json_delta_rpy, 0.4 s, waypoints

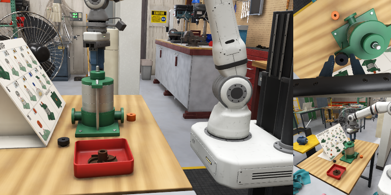R 534 -72 178, 0 -1 -100, 40 92 -1, 38. Camera 516 869 319, -16 -96 -25, -99 15 3

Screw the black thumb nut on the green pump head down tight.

{"arm": {"position": {"x": -0.4, "y": 0.0, "z": -0.4}, "rotation": {"roll": 0.0, "pitch": 0.1, "yaw": 0.1}, "grip": 0.00}}
